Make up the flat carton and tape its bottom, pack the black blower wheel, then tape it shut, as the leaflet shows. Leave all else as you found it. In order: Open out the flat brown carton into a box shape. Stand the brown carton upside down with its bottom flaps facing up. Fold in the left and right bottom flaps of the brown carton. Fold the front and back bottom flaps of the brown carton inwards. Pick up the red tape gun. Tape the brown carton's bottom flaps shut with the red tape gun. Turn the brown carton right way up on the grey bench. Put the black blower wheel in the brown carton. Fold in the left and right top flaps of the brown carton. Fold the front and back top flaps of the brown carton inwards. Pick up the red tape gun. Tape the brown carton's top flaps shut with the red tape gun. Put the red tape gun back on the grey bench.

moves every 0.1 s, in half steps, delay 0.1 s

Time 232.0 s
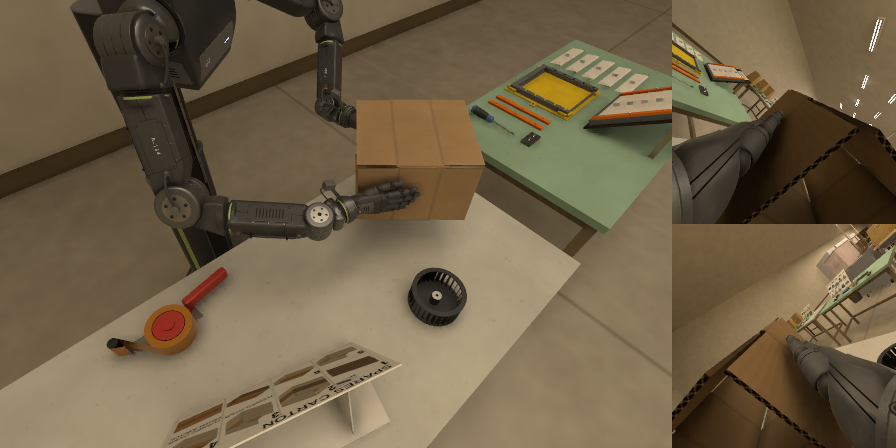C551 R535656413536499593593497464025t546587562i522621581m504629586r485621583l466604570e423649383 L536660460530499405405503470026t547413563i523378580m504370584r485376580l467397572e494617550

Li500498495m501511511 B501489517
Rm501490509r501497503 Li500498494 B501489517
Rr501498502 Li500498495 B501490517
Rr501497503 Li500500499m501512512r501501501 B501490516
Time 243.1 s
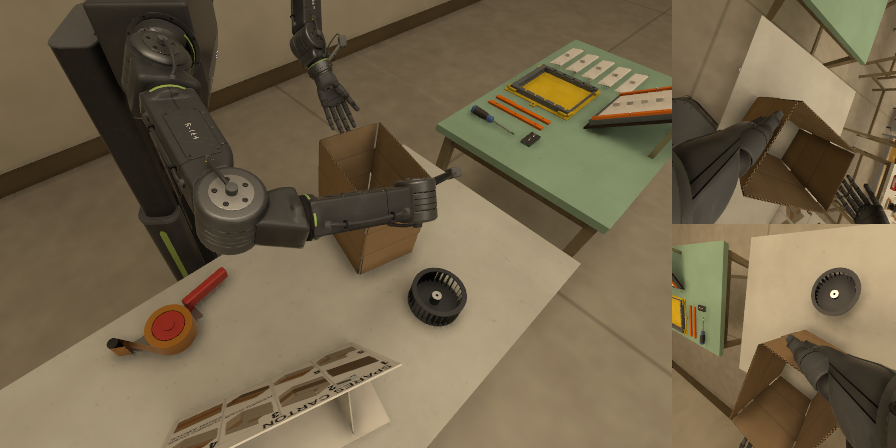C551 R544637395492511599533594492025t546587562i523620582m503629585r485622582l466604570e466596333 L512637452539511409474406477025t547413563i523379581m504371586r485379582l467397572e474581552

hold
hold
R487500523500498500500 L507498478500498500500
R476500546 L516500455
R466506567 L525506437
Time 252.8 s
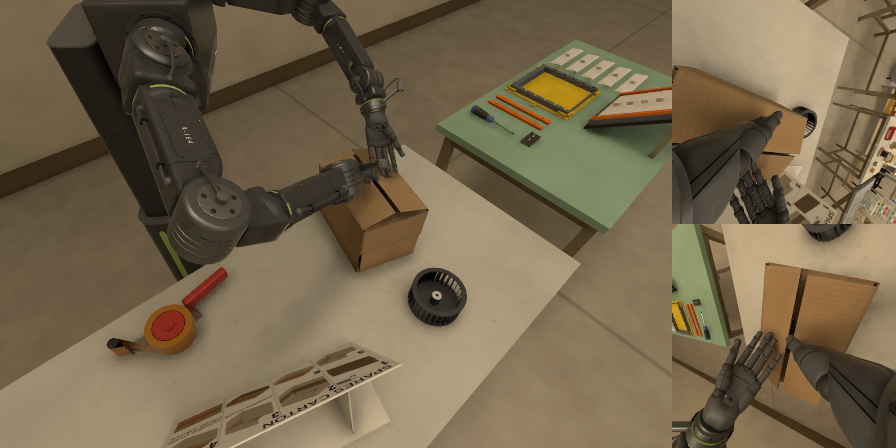C551 R521648423511496599522597502022t546587562i523618584m502626590r485622582l466604570e460598330 L538648425513496401476403501025t547413563i523379581m505372587r489380584l464398573e486602526

Rm503506494 L494512499r495498498l503500500
Ri500500499m502507493 Lr496498498l502500500
Ri500504495 Lm497498497r496498497l501497497
Rm502506493 Lm496497497
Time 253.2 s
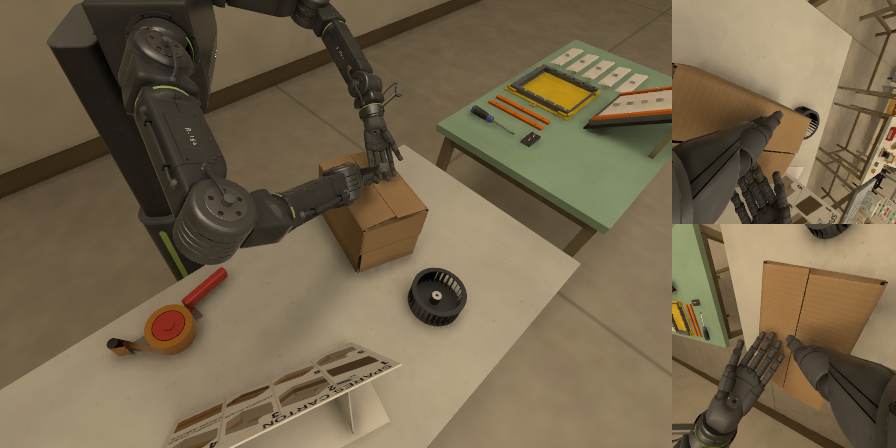C551 R521650423511495599522597502021t546587562i522616586m504624591r485622582l466604570e461600331 L538650425513496401476403501024t547413563i523379581m506373588r486379583l467400576e485604526

Rm502507491 Lm496497496
Rm502508490 Lm496496496r497497497
Lm495497495r498498498
Ri500499500m502508489 Lm496496495r498498497l499500499
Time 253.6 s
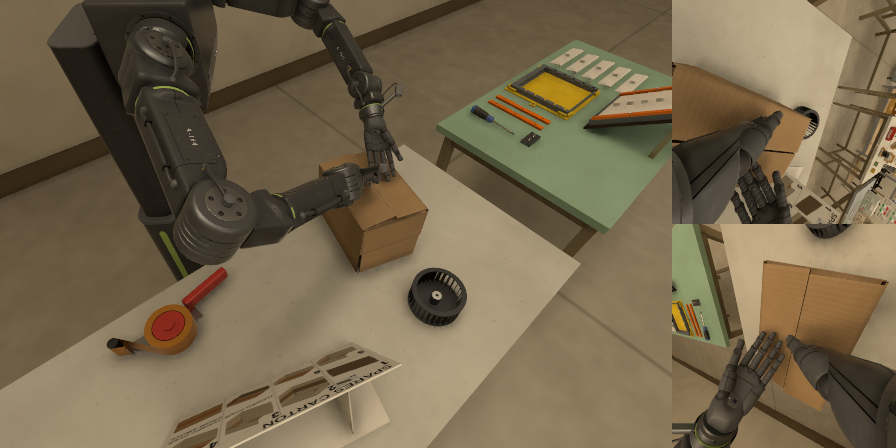C551 R521650423512495599522597502022t546587562i522618584m504624592r485622582l466604570e461600331 L538650424513495401476403501025t547413563i523379581m505372588r484378582l467397572e485604526

Rm502509488 Lm495497495r499498498
Rm502509487 Lm495496494r499498497
R496496498i501504495m502509487 L500496500l500500499
R489466495m502509487 L507470503m495496494l501500500
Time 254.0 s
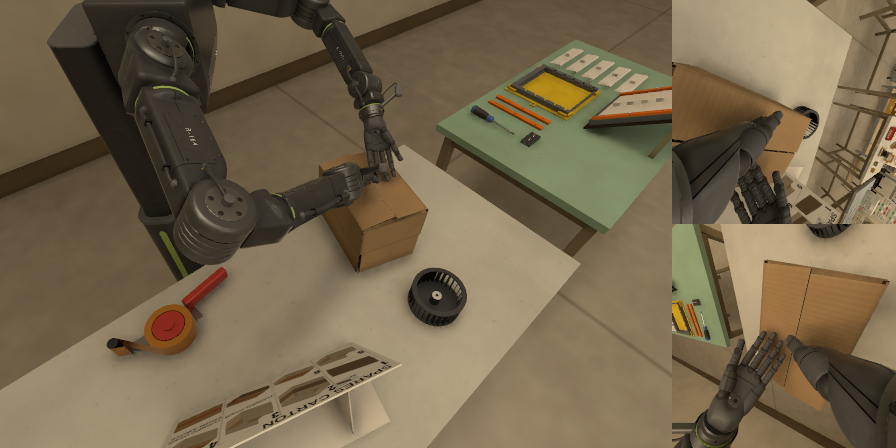C551 R521650424511495599523597503021t546587562i522616587m504625590r485622582l466604570e461600331 L538650425513495401476403502025t547413563i523379581m504372587r484378582l466398574e485604526

R480432489m502508487 L516436509m496497495r500498498
R467400486m500507487 L527402515l500500499
R457384483m500507487 L535382520m501500500r501499498l499497497e507442514
R452376482m499505489 L542372522m503500502r501499499e508440509
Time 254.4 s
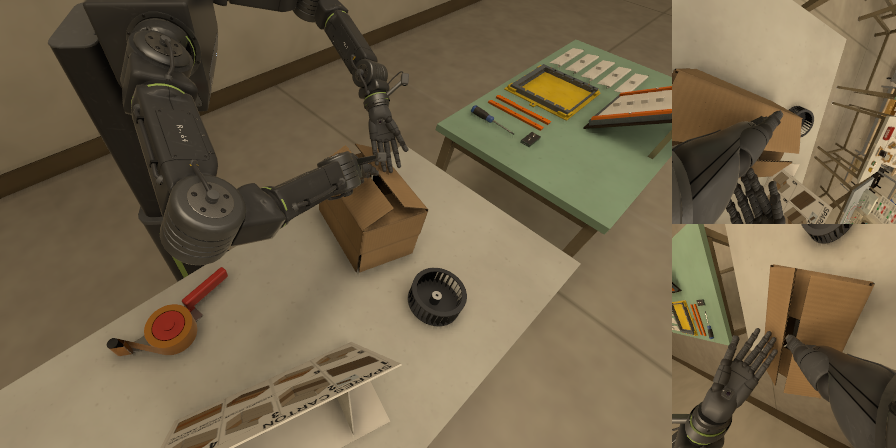C551 R518640422512495599522597502026t546587562i522618585m505633580r485622582l466604570e458595328 L541640426513496401477403501026t547413563i523379581m500369582r484377580l468400576e486599527

R450380483m499501499 L542376522m503501502r501501501e506446505
R460414488m499496508 L530408516m502502503r501501502e502464503
R475450495m499494511 Ll500500499e503480498
Rm499496507 Lr500501501
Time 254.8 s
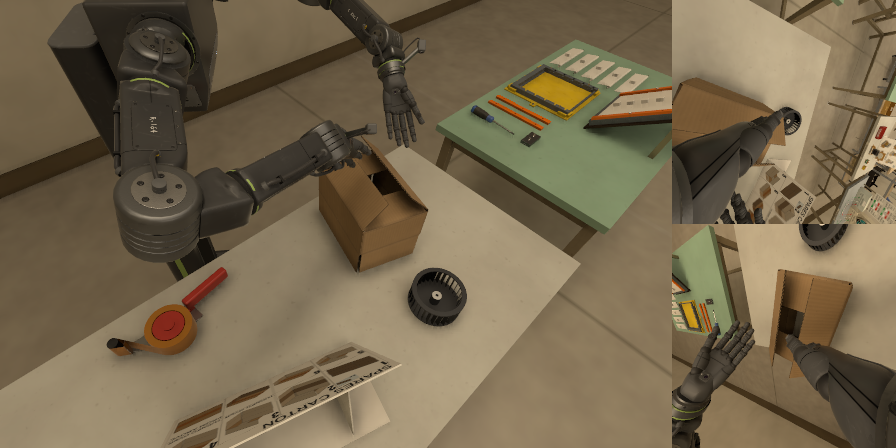C551 R512623419512496599523597502026t546587562i522618585m504634578r485622582l466604570e448587324 L547623428513496401477403501026t547413563i523379581m503371585r485377581l467397573e487590528

Rm499496505
L499498503l500500499
Ll499498497
L495476503
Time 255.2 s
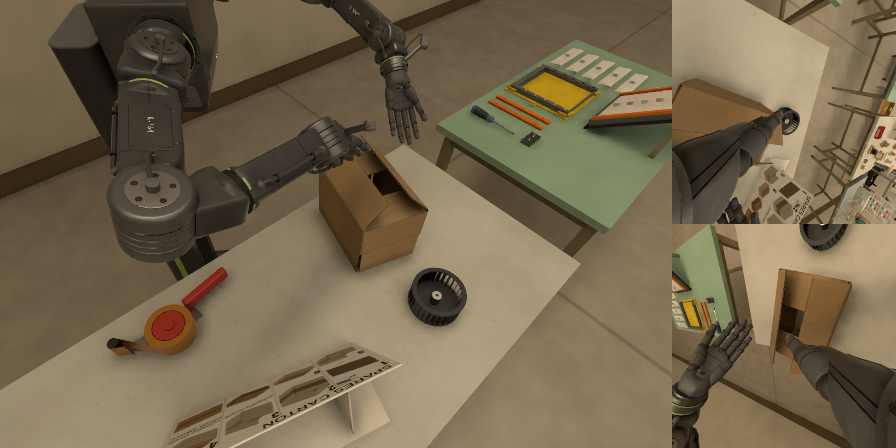C551 R511622419512495599523597502024t546587562i522618584m504629585r485622582l466604570e447587324 L548622428513495401477403502025t547413563i523379581m503371585r485378582l467399575e487589528

L495440503
L497426502
L497442502l500498497
hold
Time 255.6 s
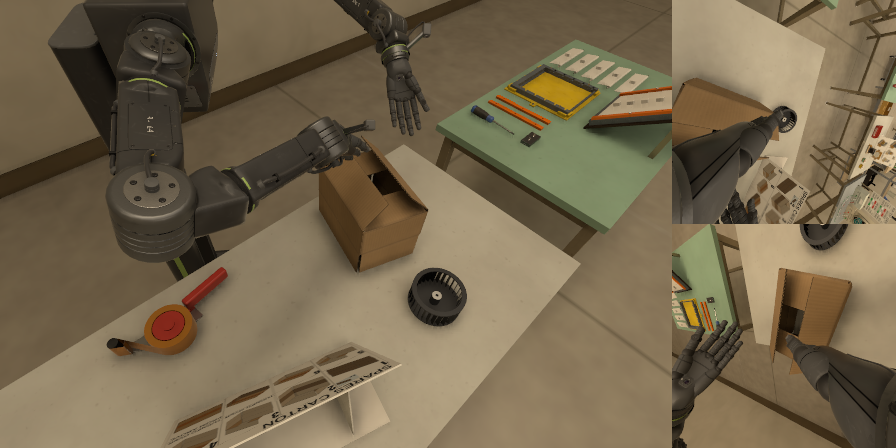C551 R511621419512495599523597502024t546587562i522618584m503629585r485622582l466604570e447587324 L548614429513495401477403501025t547413563i523379581m503371585r485378582l467399574e487585529

Ri500499500
hold
hold
Ri500504495
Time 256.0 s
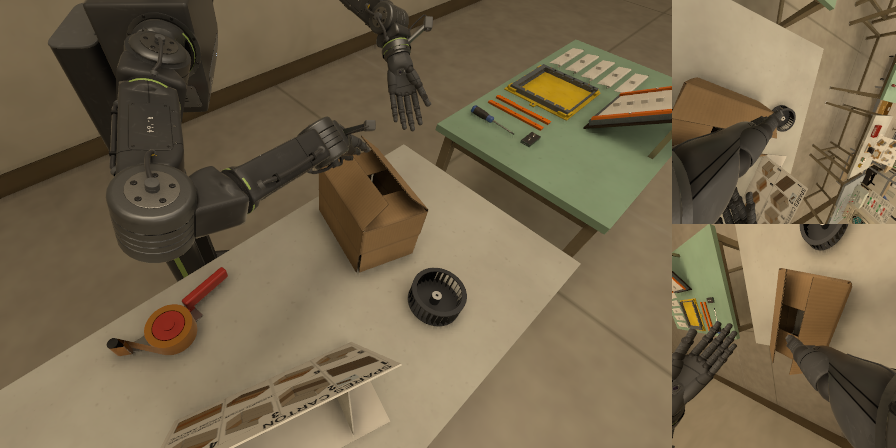C551 R511621419512495599523597502023t546587562i522616587m503629585r485622582l466604570e447587324 L548611429513495401477403501025t547413563i523379581m503371585r485378582l467399574e487583529

B500503495
B500509485
B501517474
B501524464
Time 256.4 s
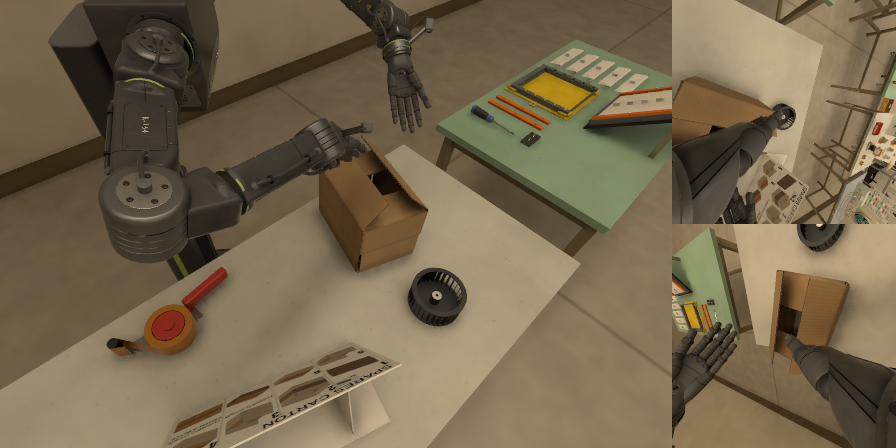C551 R511622418513495599523597502023t546587562i522618585m503629585r485622582l466604570e445587324 L547612427511496401477403502025t547413563i523379581m503371585r485378582l467399574e488583529

B501530454
B502535444
B503540436
B503545430
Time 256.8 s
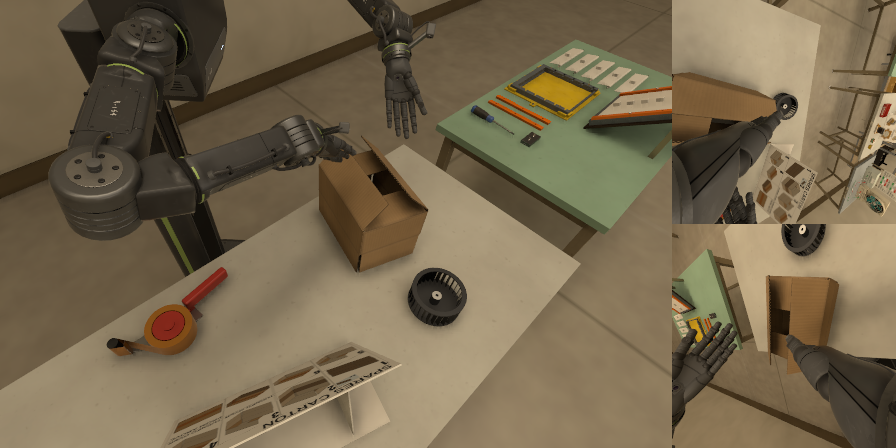C551 R504621417528495596523597498024t546587562i522618585m503629585r485622582l466604570e428587332 L542611420496495400477403506025t547413563i523379581m503371585r485378582l467399574e497583530

B503548425
B504551420
B504552417
B504553416
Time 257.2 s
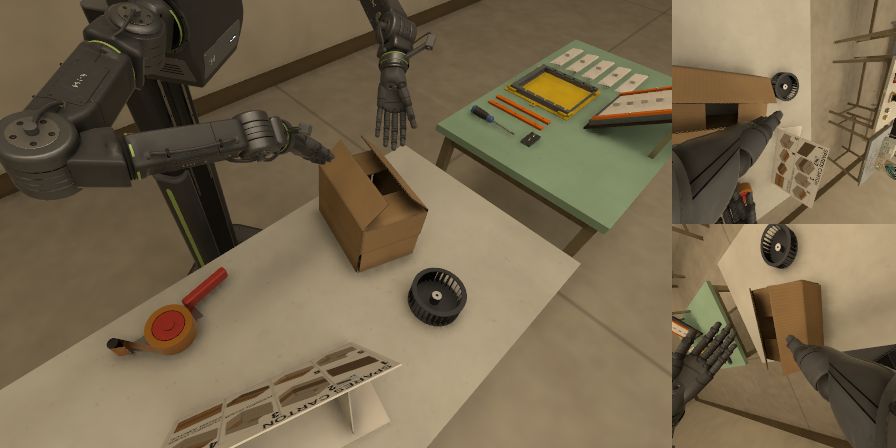C551 R495621415548495587522597493024t546587562i522618585m503629585r485622582l466604570e403587349 L532611410474495404479403510025t547413563i523379581m503371585r485378582l467399574e513583527

B504553417
B505552419
B504549423
R501500502 B503546427
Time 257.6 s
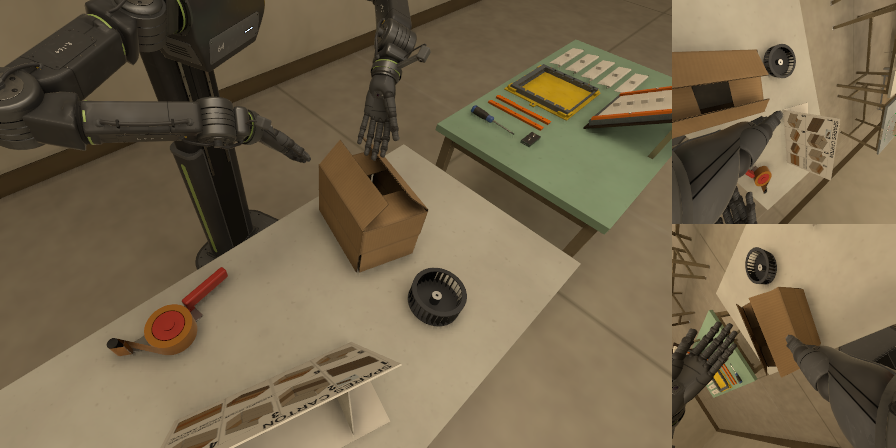C551 R485621417568495573520597488024t546587562i522618584m503629585r485622582l466604570e380587374 L520611403452495412482403515025t547413563i523379581m503371585r485378582l467399574e529583521

B503542433
B503538441
B502532450
Ri500499500 B501526459
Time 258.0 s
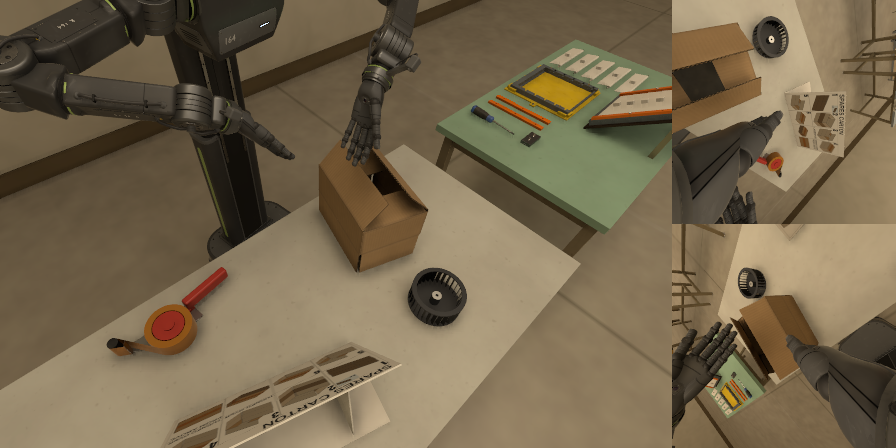C551 R478621419580495559517597485024t546587562i522618584m503629585r485622582l466604570e365587398 L510611399437495423485403518025t547413563i523379581m503371585r485378582l467399574e540583513

B500519469
B500513480
Ri501504495
hold
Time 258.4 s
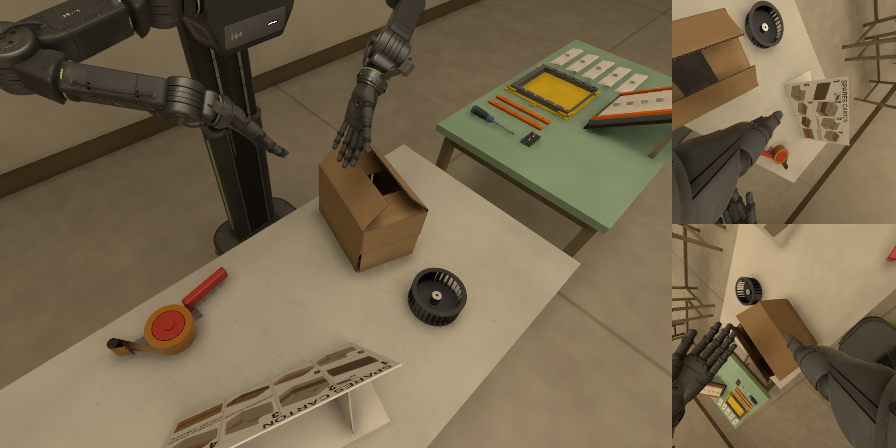C551 R475621421585495553516597483022t546587562i522615587m503629585r485622582l466604570e360587411 L505611398431495428487403519025t547413563i523379581m503371585r485378582l467399574e545583508

hold
hold
hold
hold
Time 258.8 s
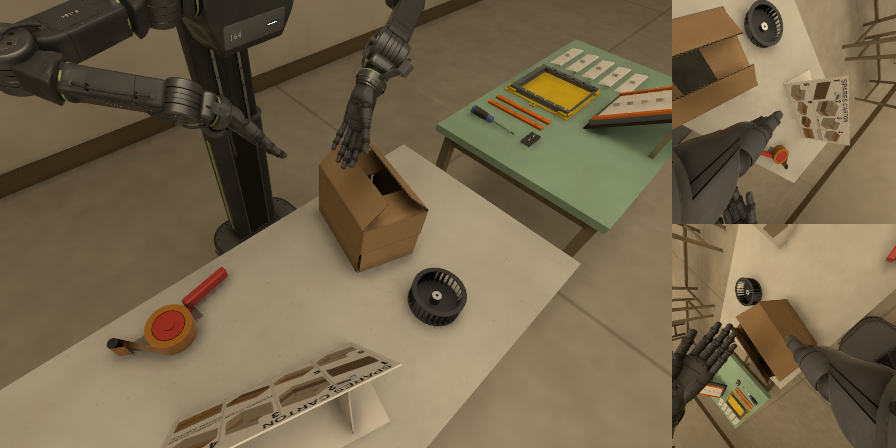C551 R474622420585495553516597484024t546587562i522618585m503629585r485622582l466604570e360587411 L505612398431495428487403519025t547413563i523379581m503371585r485378582l467399574e546583508

hold
R501508504e503510498 L501508504e498512497
R499524503e503526498 L499524503e498528497
R499542503e503544498 L498542501e498546497
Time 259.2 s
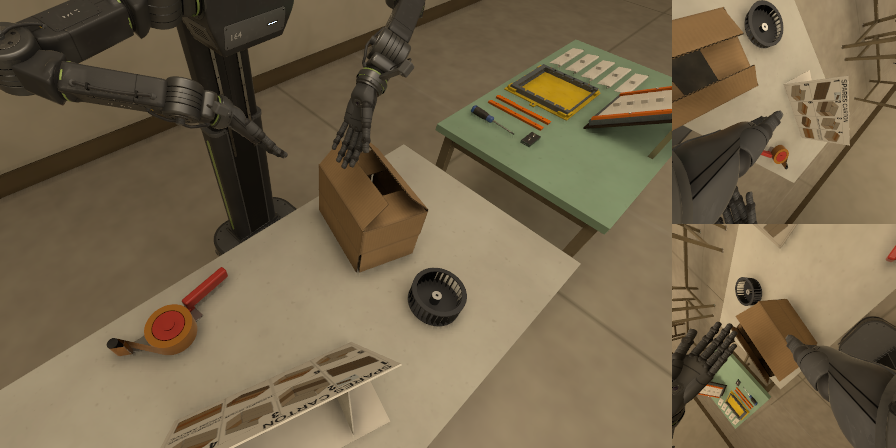C551 R475622420585495553516597484024t546587562i522618585m503629585r485622582l466604570e360587411 L505612398431495428487403519025t547413563i523379581m503371585r485378582l467399574e546583508

R499550503e502554499 L499550503e499556498
R499548503e502554499 L499548503e499552498
R499534503e502538499 L501534504e499538498
L499516506
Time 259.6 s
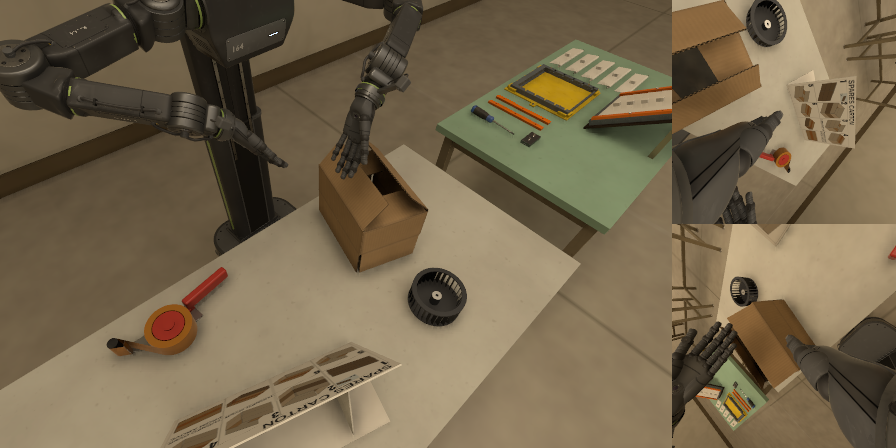C551 R475630420585495553516597484024t546587562i522618585m503629585r485622582l466604570e360594411 L505620398431495428487403519025t547413563i523379581m503371585r485378582l467399574e546591508

hold
hold
R501500504
hold
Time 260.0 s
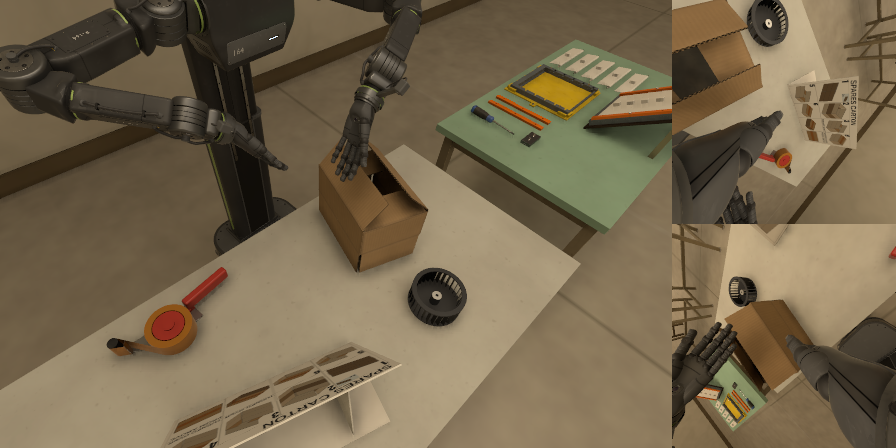C551 R474631420585495553516597484024t546587562i522618584m503629585r485622582l466604570e360596411 L505621398431495428487403519025t547413563i523379581m503371585r485378582l467399574e546593508

hold
Rt500500501
Rt510492505i499498502m500498503r500500501
Rt519470519i497488511m500488511r501495506l501499502
Rt510445533i496480515m500479515r502487512l503494507
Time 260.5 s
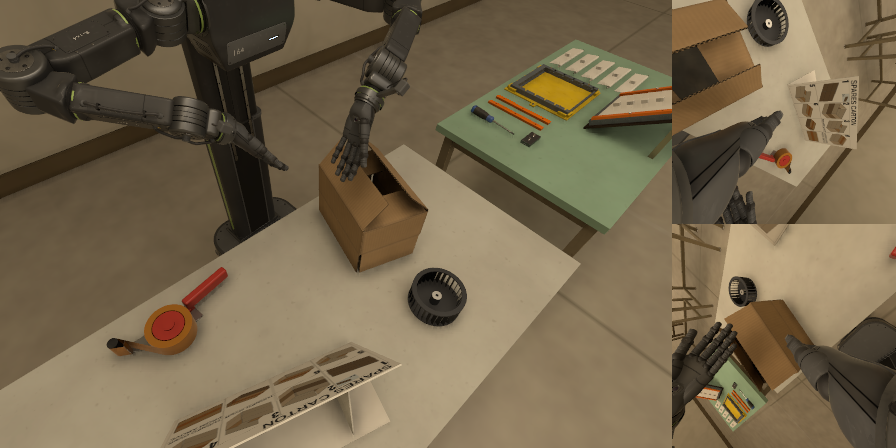C551 R475631420585495553516597484025t548586563i522618585m503628586r485622582l466604570e360597411 L505621398431495428487403519025t547413563i523379581m503371585r485378582l467399574e546593508

Rt481426538i497479514m500468516r503476517l506490510
Rt454429525i498484509m500475510r503479513l508489511
Rt457455511i499489505m500484505r502485508l507489509
Rt474474499m500492501r501489504l504492506
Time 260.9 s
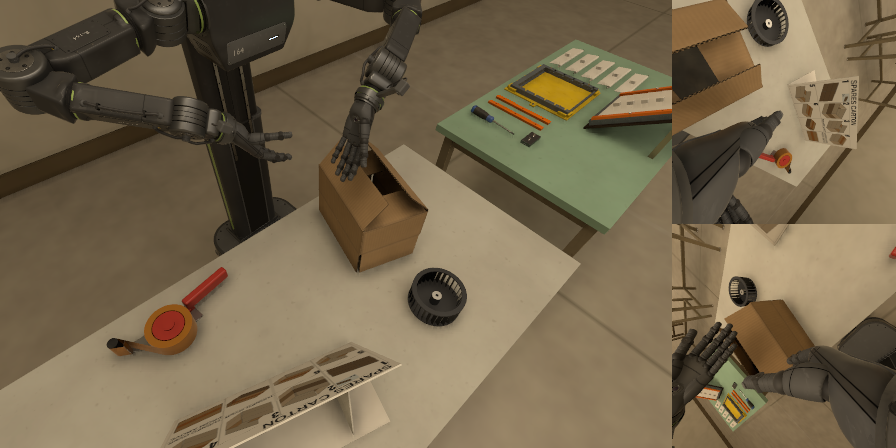C551 R475631420585495553516597484069t543515604i518595602m504598604r488601598l472595580e360597411 L505621398431495428487403519025t547413563i523379581m503371585r485378582l467399574e546593508

Rt490489497r501493502l502496503
Rt494494498
Rt495498499l501500500
hold
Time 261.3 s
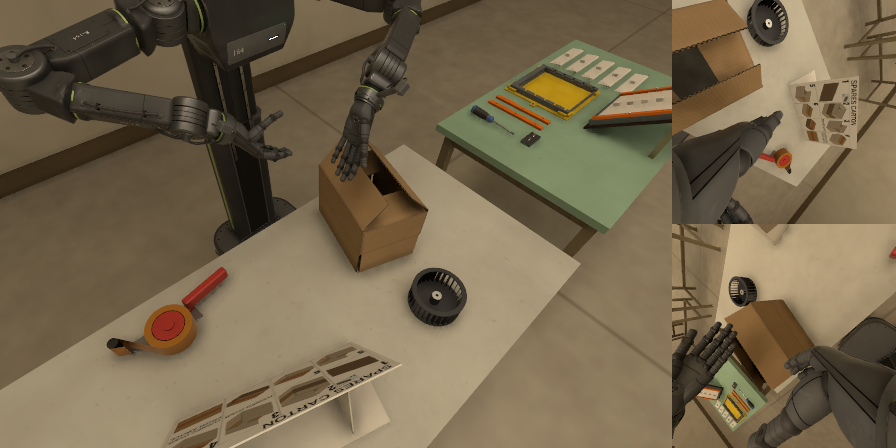C551 R475631420585495553516597484081t516490603i518589604m504590605r490590602l476588585e360597411 L505621398431495428487403519025t547413563i523379581m503371585r485378582l467399574e546593508

hold
hold
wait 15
R519538492510516493500t500506501i500494501m500496500r500497500l500498501
R537576480519530485500m500495500r500495500l500497502
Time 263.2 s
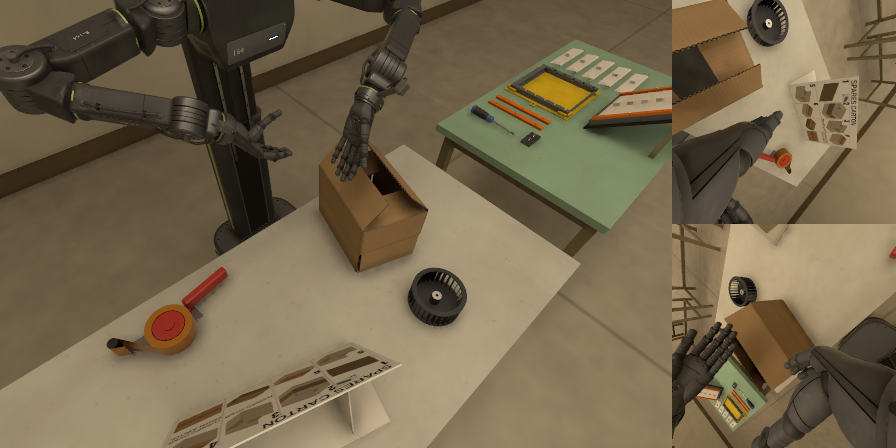C551 R475631420585495553516597484081t513490603i518589604m504590605r490590602l477588586e360597411 L505621398431495428487403519025t547413563i523379581m503371585r485378582l467399574e546593508

R552610467518538480500m500495500r500495500l500497502
R556620457510538479500m500496500r500496500l500497502
R552622448489530481500m500498500r500498500
R545620438469522483500
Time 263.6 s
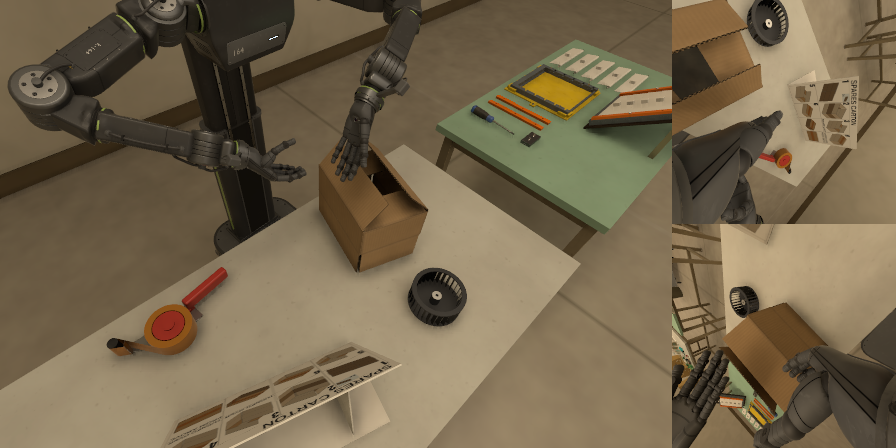C551 R483647414591481536524596488075t513496604i518583605m504584605r490584602l476584588e367604407 L505621398431495428487403519025t547413563i523379581m503371585r485378582l467399574e546593508

R523612427443510488500
R500602418423500494500
R467590413411492505500
R444580417407484513500
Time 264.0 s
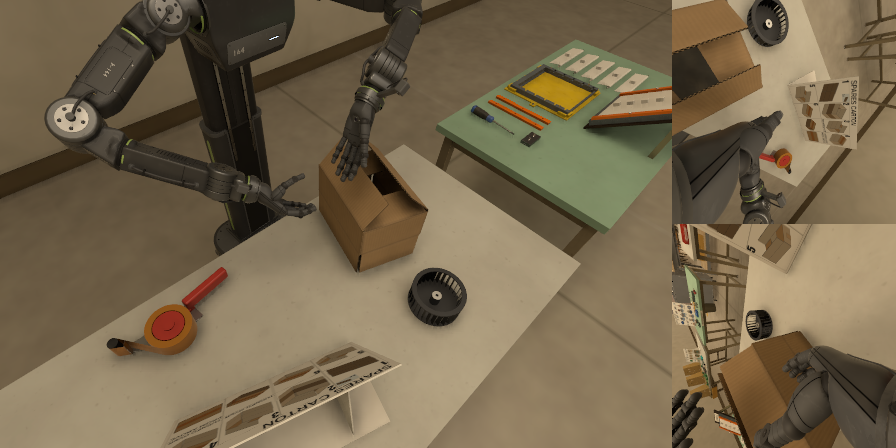C551 R488662404592483536530589465075t513496604i518583605m504583605r490584602l476583588e372620409 L505621398431495428487403519025t547413563i523379581m503371585r485378582l467399574e546593508

R422572425405478521500
R409568431407474527500
R398562436410470532500
R393558442414468537500
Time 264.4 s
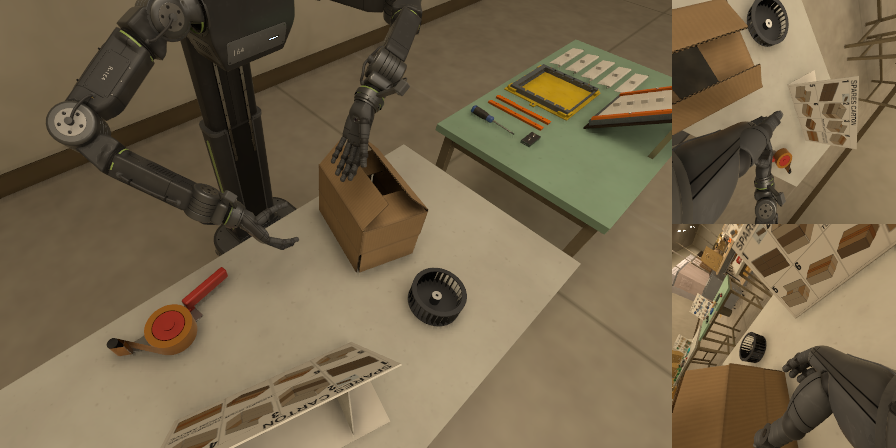C551 R475677390586518548530559425075t513496604i518583605m504583605r490584602l476583588e368626414 L505621398431495428487403519025t547413563i523379581m503371585r485378582l467399574e546593508

R388550446418464539500
R384546451420462542500
R381540453424458545500
R379534454426456548500
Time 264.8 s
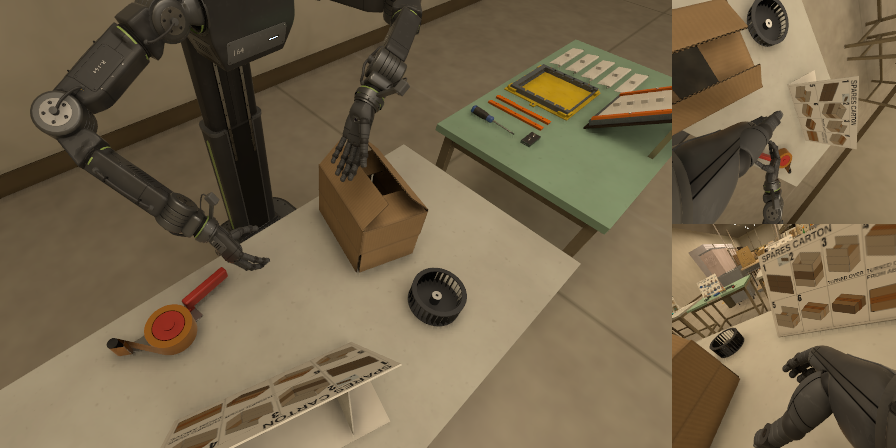C551 R457687381568557546537528411075t513496604i518583605m504583605r490584602l476583588e362621416 L505621398431495428487403519025t547413563i523379581m503371585r485378582l467399574e546593508

R377528455429454548500
R377520455431452552500
R379514457434448552500
R384508461440448551500
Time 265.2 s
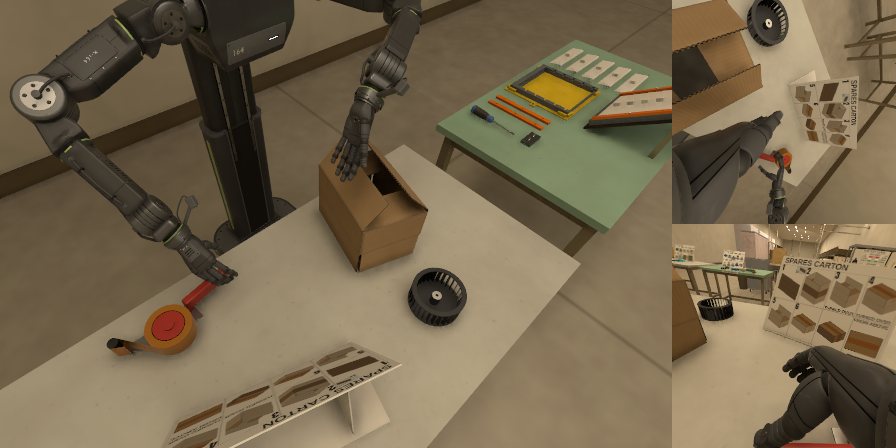C551 R437693373538587531555505417075t513496604i518583605m504583605r490584602l476583588e358613416 L505621398431495428487403519025t547413563i523379581m503371585r485378582l467399574e546593508

R416504473458462538500
hold
R482498495
hold
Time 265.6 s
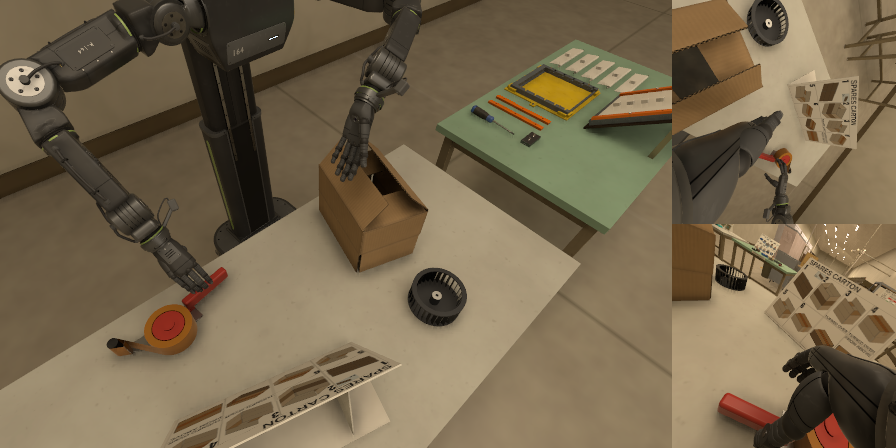C551 R423694368516598515570500429075t513496604i518583605m504583605r490584602l476583588e356605415 L505621398431495428487403519025t547413563i523379581m503371585r485378582l467399574e546593508

R499498503498500501500
hold
hold
hold
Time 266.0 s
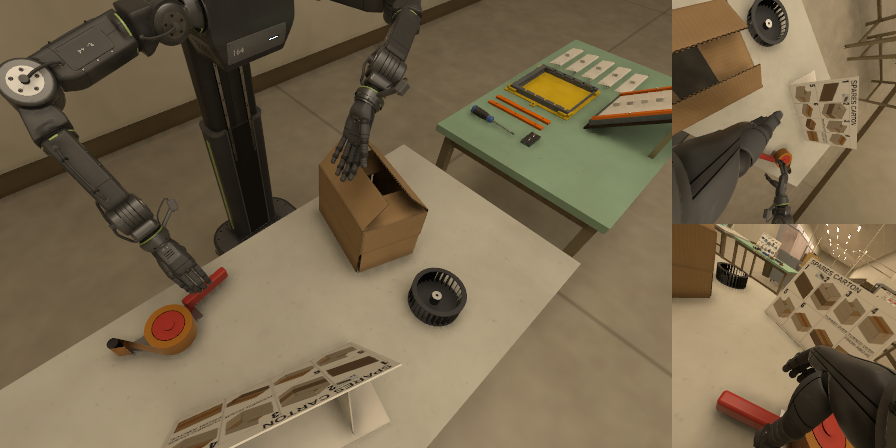C551 R423694368515598515570500429075t513496604i518583605m504583605r490584602l476583588e356604415 L505621398431495428487403519025t547413563i523379581m503371585r485378582l467399574e546593508

hold
R499524503
R498550504
R499574506e516570506
R499580506e518576509
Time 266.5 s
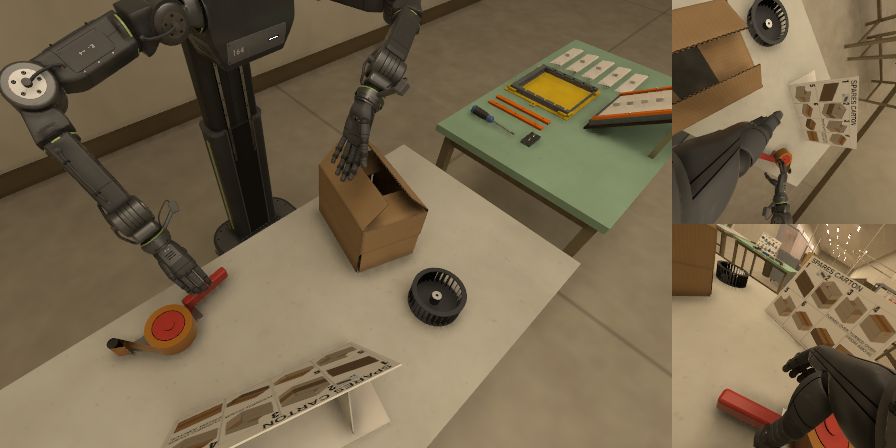C551 R423696368515598515570500429075t513496604i518583605m504583605r490584602l476583588e356607416 L505621398431495428487403519025t547413563i523379581m503371585r485378582l467399574e546593508

R499578506
R499572506
R498560504
R498548501
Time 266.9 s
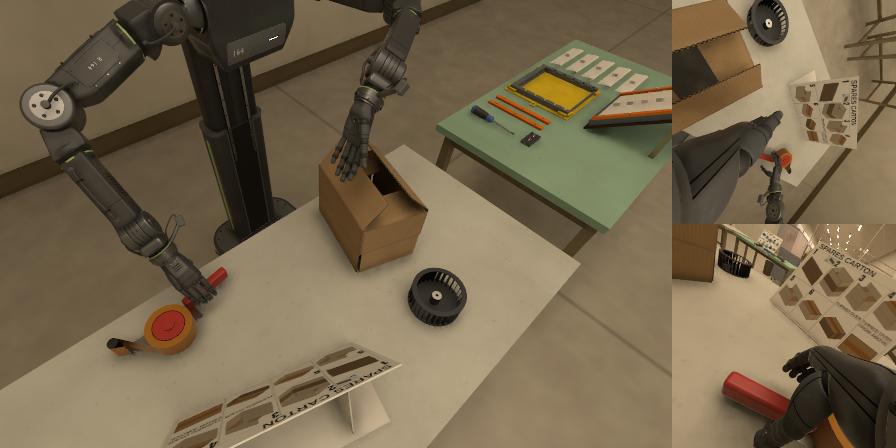C551 R423710368515598515571500429075t513496604i518583605m504583605r490584602l476583588e359619417 L505621398431495428487403519025t547413563i523379581m503371585r485378582l467399574e546593508

R498538501
R499534503
R499522503
hold
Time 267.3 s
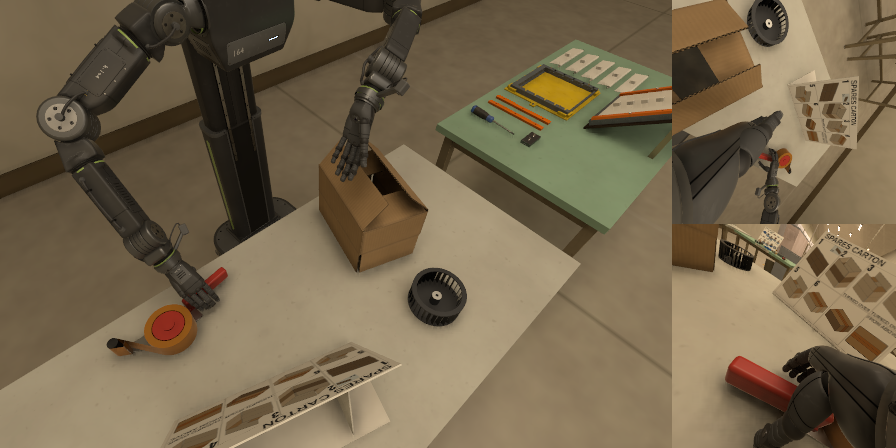C551 R423717368515598515571500429075t513496604i518583605m504583605r490584602l476583588e361627420 L505621398431495428487403519025t547413563i523379581m503371585r485378582l467399574e546593508

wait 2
R499498503
hold
Rt502516501i500490501m500488500r500489501l500493503
Rt503529501i500486502m499488501r499486501l497490504
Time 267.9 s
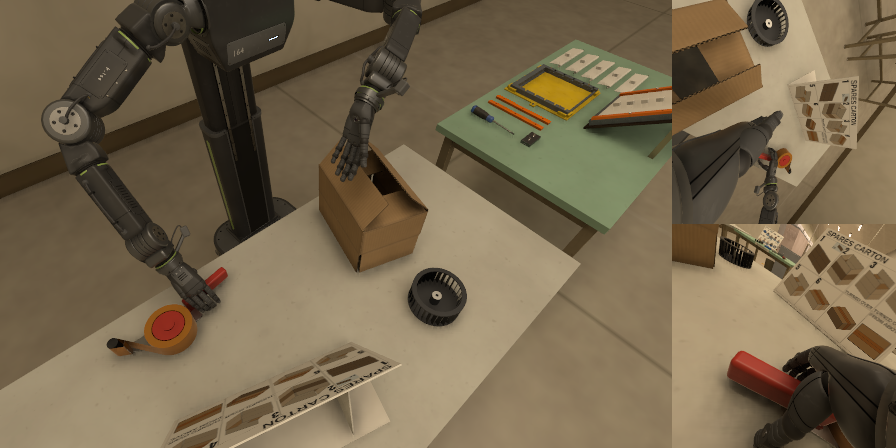C551 R422719368515598515570500429075t513496604i518583605m504583605r490584602l476583588e362628420 L505621398431495428487403519025t547413563i523379581m503371585r485378582l467399574e546593508

Rt503529500i502486501m498491502r497486501l497487505
Rt504531494i502486500m500486498r498486499l498487503
Rt504532487i502486499m501486497r499486498l499487502
Rt501508499i500486498m501486497r501487497l500487501
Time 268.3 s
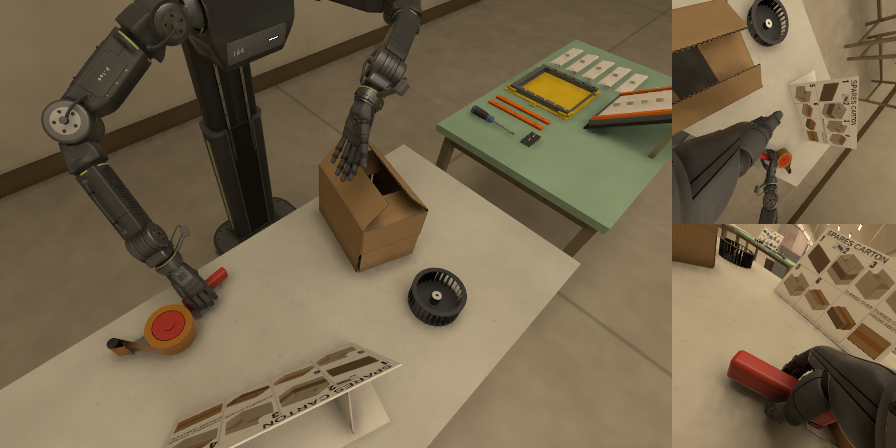C551 R422719368515598515570500429031t516525604i519567606m502570606r487567603l474570593e362628420 L505621398431495428487403519025t547413563i523379581m503371585r485378582l467399574e546593508

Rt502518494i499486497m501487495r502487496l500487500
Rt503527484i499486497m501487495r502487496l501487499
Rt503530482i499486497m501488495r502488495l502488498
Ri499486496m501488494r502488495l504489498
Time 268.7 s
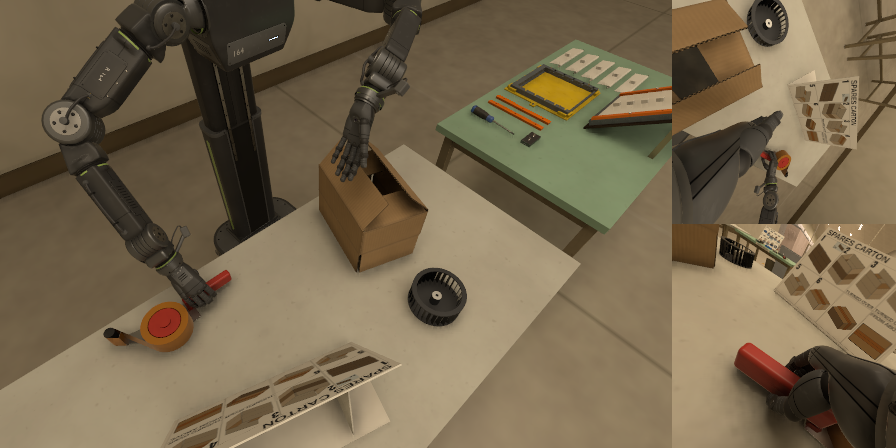C551 R423719368515598515571500429016t518530604i520559606m504559603r488557601l473558594e362628420 L505621398431495428487403519025t547413563i523379581m503371585r485378582l467399574e546593508

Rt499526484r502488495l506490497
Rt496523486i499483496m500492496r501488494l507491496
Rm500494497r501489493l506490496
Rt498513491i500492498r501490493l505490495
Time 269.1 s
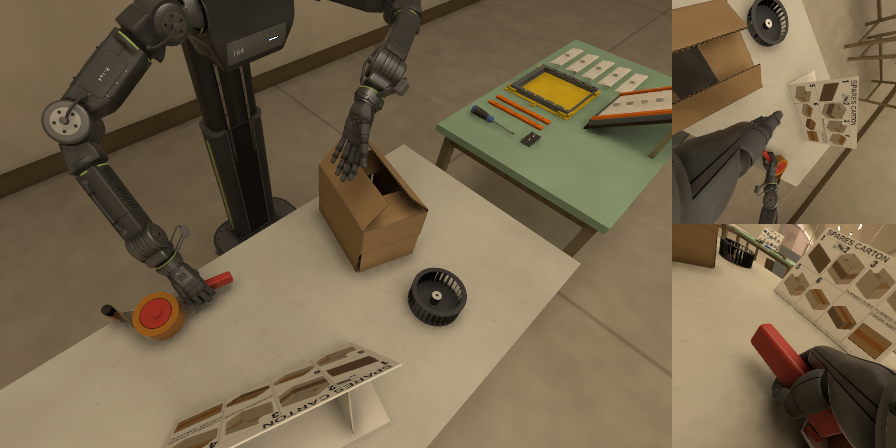C551 R422719368515598515570500429000t522544597i520554604m505548598r490543595l479544591e362628420 L505621398431495428487403519025t547413563i523379581m503371585r485378582l467399574e546593508

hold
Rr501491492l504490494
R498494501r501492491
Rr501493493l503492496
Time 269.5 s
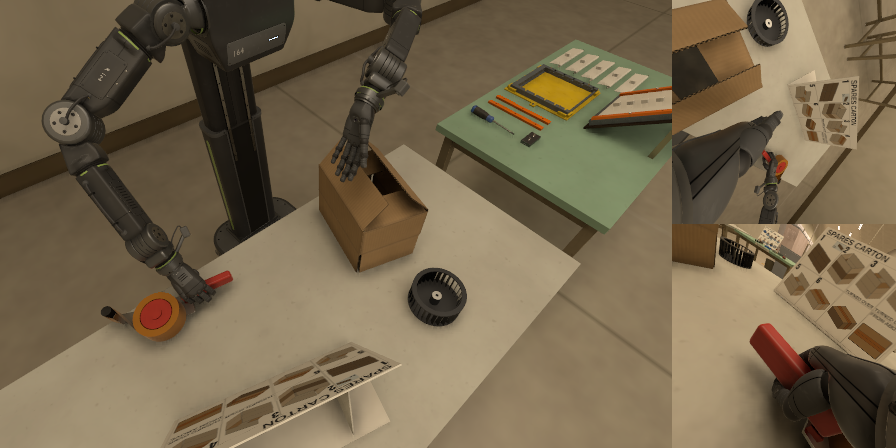C551 R423719368515598515571500429000t522542597i521552604m505546597r491534589l481540589e362629420 L505621398431495428487403519025t547413563i523379581m503371585r485378582l467399574e546593508

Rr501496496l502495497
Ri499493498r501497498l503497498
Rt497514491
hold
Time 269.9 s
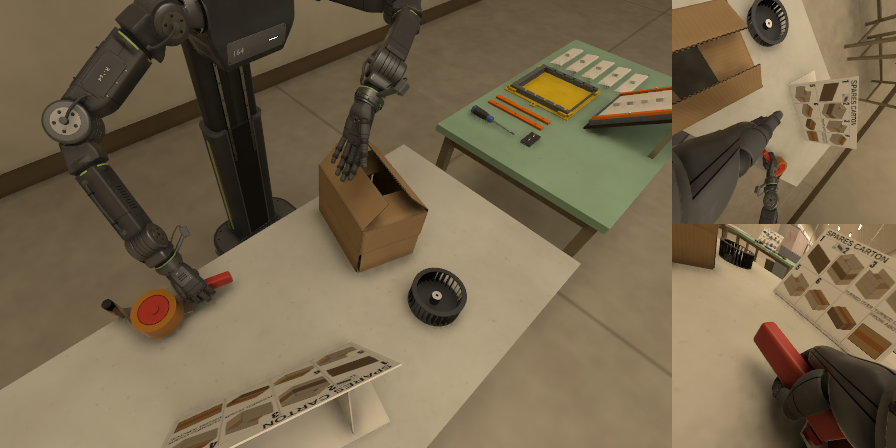C551 R423719368515598515571500429000t522543596i521552604m505546597r492531585l481536587e362629420 L505621398431495428487403519025t547413563i523379581m503371585r485378582l467399574e546593508

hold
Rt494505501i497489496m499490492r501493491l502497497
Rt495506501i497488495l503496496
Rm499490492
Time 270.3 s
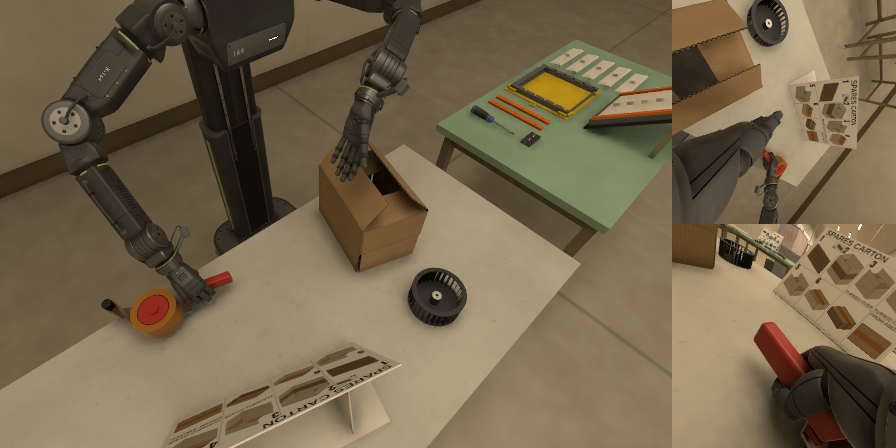C551 R423719368515598515570500429000t521541598i519550603m505541593r492529584l481535586e362628420 L505621398431495428487403519025t547413563i523379581m503371585r485378582l467399574e546593508

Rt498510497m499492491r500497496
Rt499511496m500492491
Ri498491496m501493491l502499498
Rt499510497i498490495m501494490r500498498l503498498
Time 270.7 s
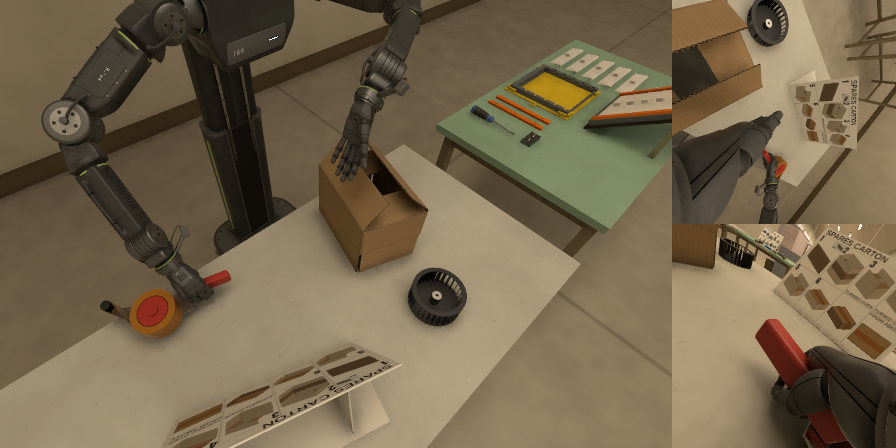C551 R422719368515598515570500429000t519541601i519549603m504530583r492526580l482533584e362628420 L505621398431495428487403519025t547413563i523379581m503371585r485378582l467399574e546593508

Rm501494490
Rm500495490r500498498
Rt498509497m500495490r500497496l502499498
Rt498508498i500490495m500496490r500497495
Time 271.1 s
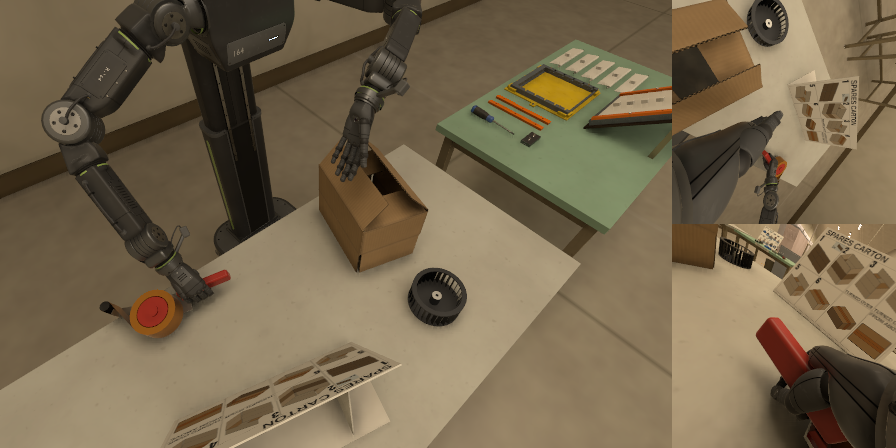C551 R423719368515598515570500429000t519540602i517548602m505527577r492525579l483531582e362628420 L505621398431495428487403519025t547413563i523379581m503371585r485378582l467399574e546593508

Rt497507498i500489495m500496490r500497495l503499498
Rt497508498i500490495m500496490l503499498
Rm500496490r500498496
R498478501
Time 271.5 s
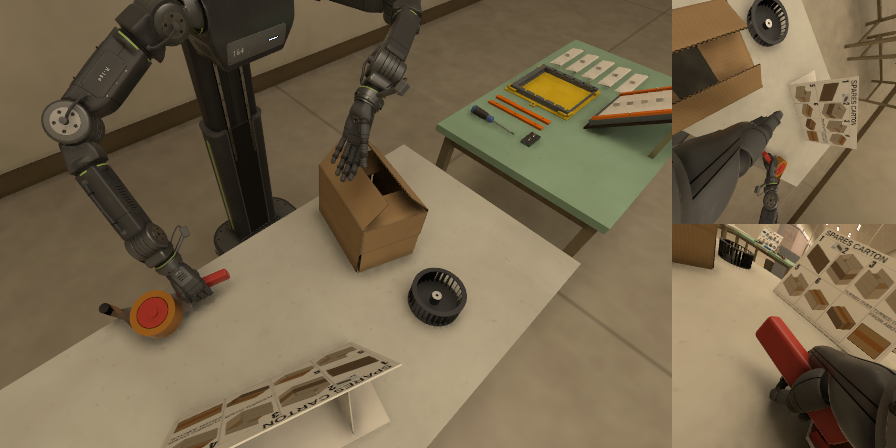C551 R422719368515598515570500429000t518537604i516546601m504525574r492524576l484530581e362628420 L505621398431495428487403519025t547413563i523379581m503371585r485378582l467399574e546593508

R498446501
R498416501
R499398503
R498388504t497510497i500492496r500497495l503499498
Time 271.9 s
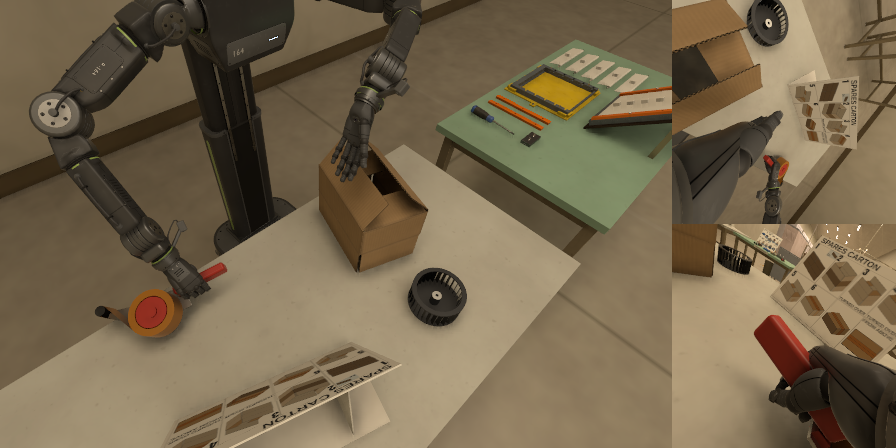C551 R423713368515598515570500429000t517536605i516544600m504524573r492524575l484531581e360623419 L505621398431495428487403519025t547413563i523379581m503371585r485378582l467399574e546593508

R498386504t497508498i500491495r500497494l503499497
R498386504t497508498r499496493
R499388503
R499388503i501493496l503499497
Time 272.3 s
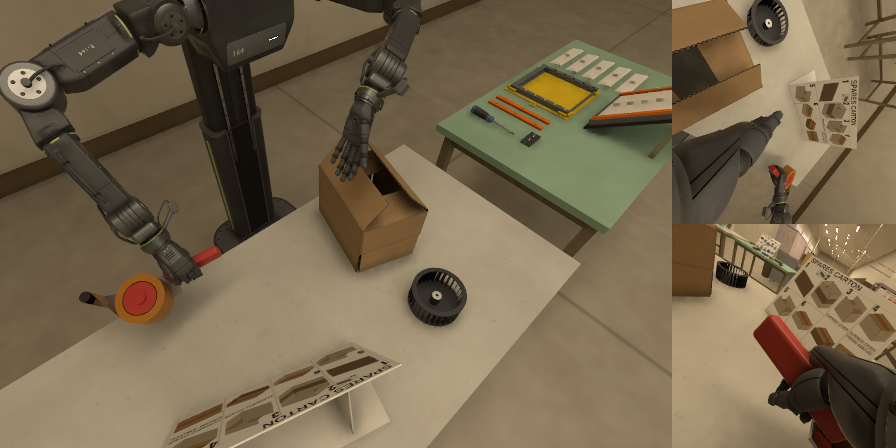C551 R422694368515598515570500429000t516533606i515541599m504524572r492523573l484530579e356606415 L505621398431495428487403519025t547413563i523379581m503371585r485378582l467399574e546593508

R499388503
R499406503
R499438503
hold
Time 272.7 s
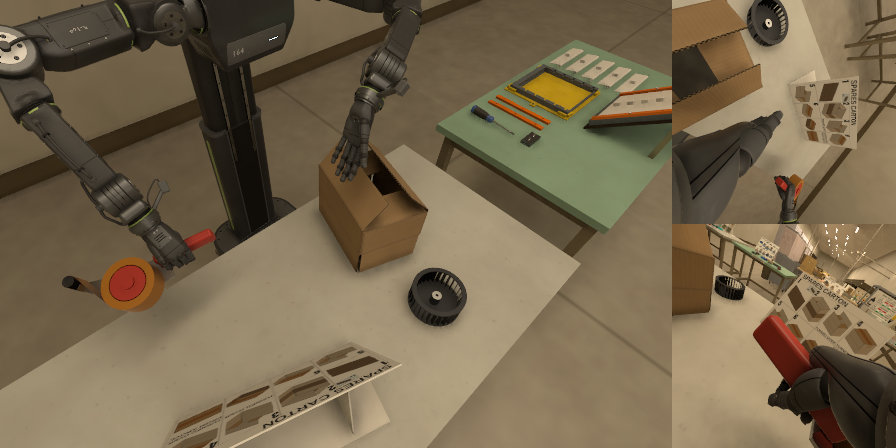C551 R423678368515598515570500429000t516533606i515540598m504523572r491522573l484530578e355589415 L505621398431495428487403519025t547413563i523379581m503371585r485378582l467399574e546593508

hold
hold
hold
hold
